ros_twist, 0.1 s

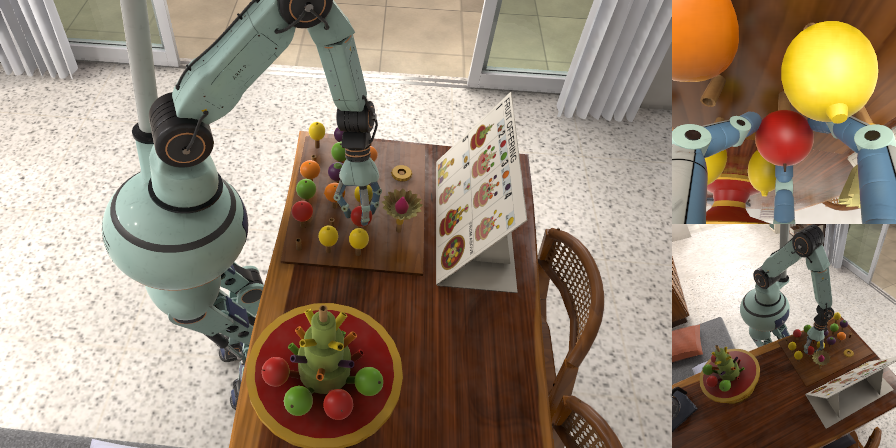R 354 -102 844, -5 -39 -92, 80 -57 19, 48, tips 0 -32 147, 28 16 147, -27 16 147. Base. Camera -29 -1016 1997, 21 60 -77, 95 -32 1

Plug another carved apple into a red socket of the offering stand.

twist: {linear: {x: 0.000, y: 0.000, z: 0.000}, angular: {x: 0.00, y: 0.00, z: 0.00}}
gripper: {position: 0.030}
thumb: {thumb_x: 0.000, thumb_y: 0.064, thumb_z: -0.031}
index: {index_x: -0.081, index_y: -0.051, index_z: -0.049}
middle: {middle_x: 0.083, middle_y: -0.048, middle_z: -0.051}
cmd_vel: {linear: {x: 0.000, y: 0.000}, angular: {z: 0.00}}
